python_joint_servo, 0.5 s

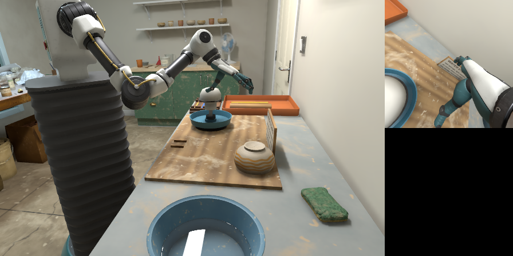R joints 16 36 106 6 -99 44, 448 -481 188, -8 -7 -99, 68 -74 -1, 96, tips 15 -36 106, 21 130 107, 4 130 108, -13 131 104, -29 121 88. Torso joints 449. Base. Camera -164 -1188 412, 49 79 -36, 84 -54 -5
arm.servo_j([0.277, 0.626, 1.847, 0.100, -1.734, 0.777])
arm.gripper.move(0.096)
arm.move_thumb(0.015, -0.036, 0.106)
arm.move_index(0.021, 0.130, 0.107)
arm.move_middle(0.004, 0.130, 0.108)
arm.move_ring(-0.013, 0.131, 0.104)
arm.move_little(-0.029, 0.121, 0.088)
torso.move(0.449)
base.move(0.000, 0.000, 0.000)

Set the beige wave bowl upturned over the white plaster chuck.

arm.servo_j([0.212, 0.863, 1.589, 0.190, -1.610, 1.109])
arm.move_index(0.022, 0.130, 0.107)
arm.move_middle(0.004, 0.131, 0.108)
arm.move_little(-0.030, 0.123, 0.085)
